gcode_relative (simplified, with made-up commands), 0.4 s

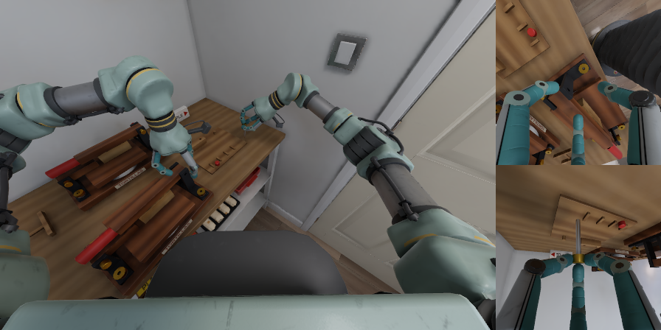R 669 6 146, 18 71 -68, -74 55 38, 9, tips 0 -17 146, 15 9 146, -3 2 140. L 413 182 175, -3 -2 -100, -62 -78 4, 68, tips 0 42 146, 36 -21 146, -36 -21 147. Base. Camera 104 -1 555, 64 -1 -77, -1 -100 0

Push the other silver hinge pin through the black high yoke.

T1 G91 G1 X-0.2 Y0.4 Z0.1 A0.0 B0.0 C0.0 S0.0
T2 G91 G1 X-0.1 Y0.4 Z0.0 A0.0 B0.0 C0.0 S68.0
M100 (base) -36.7 36.8 -13.1
